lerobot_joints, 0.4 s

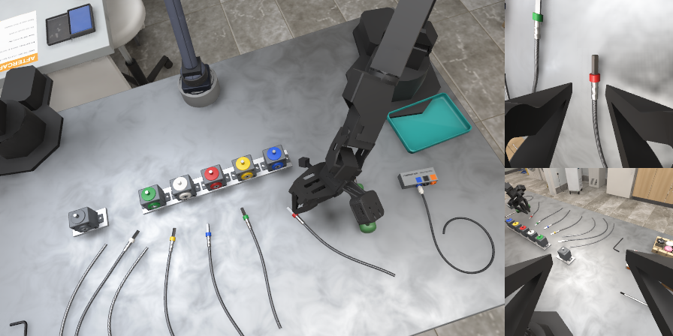R joints -81 -28 119 57 123 70, 218 -543 325, 60 66 -44, 74 -67 0, 66. L joints 35 5 128 37 22 33, 359 202 41, 25 -45 -85, -43 74 -52, 30. Camera 573 150 721, -42 -5 -90, 11 99 -11
{"right_j1.pos": -80.6, "right_j2.pos": -28.1, "right_j3.pos": 119.3, "right_j4.pos": 57.3, "right_j5.pos": 123.1, "right_j6.pos": 69.5, "right_grip.pos": 100, "left_j1.pos": 35.3, "left_j2.pos": 5.1, "left_j3.pos": 128.3, "left_j4.pos": 37.1, "left_j5.pos": 22.0, "left_j6.pos": 33.5, "left_grip.pos": 45}

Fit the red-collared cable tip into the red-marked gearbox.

{"right_j1.pos": -80.6, "right_j2.pos": -28.1, "right_j3.pos": 119.3, "right_j4.pos": 57.3, "right_j5.pos": 123.1, "right_j6.pos": 69.5, "right_grip.pos": 100, "left_j1.pos": 36.7, "left_j2.pos": 8.0, "left_j3.pos": 122.8, "left_j4.pos": 22.7, "left_j5.pos": 27.8, "left_j6.pos": 50.6, "left_grip.pos": 36}
